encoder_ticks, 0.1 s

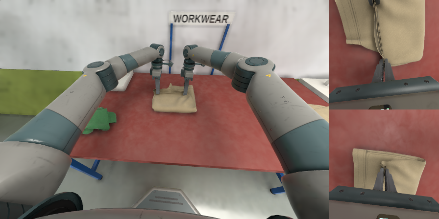R joints 93 7 -102 45 -75 90 -54, 757 -85 34, -14 -1 -99, -99 -1 14, 7. L joints 87 11 -86 48 90 -97 -51, 754 107 35, -14 0 -99, -99 -1 14, 6. Torso joints 596. Base. Head 5 47. Camera 137 7 520, 68 6 -73, 8 -100 0
3104,2128,888,2559,1189,3072,1436,7,3040,2169,1072,2598,3073,946,1465,6,596,0,0,2048,2103,2582

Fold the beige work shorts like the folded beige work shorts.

3092,2108,887,2510,1186,3073,1407,7,3034,2151,1070,2553,3067,952,1436,7,596,0,0,2048,2103,2582
